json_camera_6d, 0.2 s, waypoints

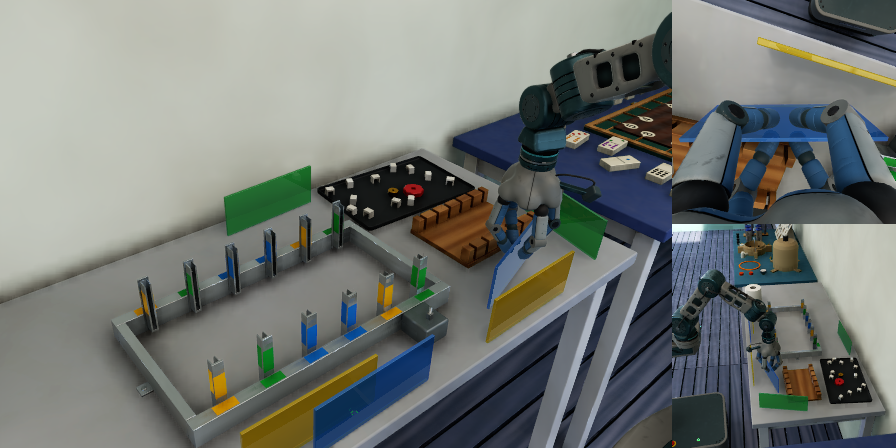R 329 35 1098, -2 85 53, -98 8 -16, 23, tips 0 -20 157, 22 0 157, 0 22 157, -22 0 157. Base. Camera 692, 2 -84 -54
{"arm": {"position": [0.329, 0.035, 1.098], "rotation": [0.179, 0.529, -0.829, -0.984, 0.076, -0.164], "gripper": 0.023, "thumb": [0.000, -0.020, 0.157], "index": [0.022, 0.000, 0.157], "middle": [0.000, 0.022, 0.157], "ring": [-0.022, 0.000, 0.157]}, "base": [0.000, 0.000, 0.000]}

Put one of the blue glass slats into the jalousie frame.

{"arm": {"position": [0.329, 0.037, 1.100], "rotation": [0.178, 0.532, -0.828, -0.984, 0.076, -0.164], "gripper": 0.014, "thumb": [0.000, -0.015, 0.157], "index": [0.017, 0.000, 0.157], "middle": [0.000, 0.017, 0.157], "ring": [-0.017, 0.000, 0.157]}, "base": [0.000, 0.000, 0.000]}
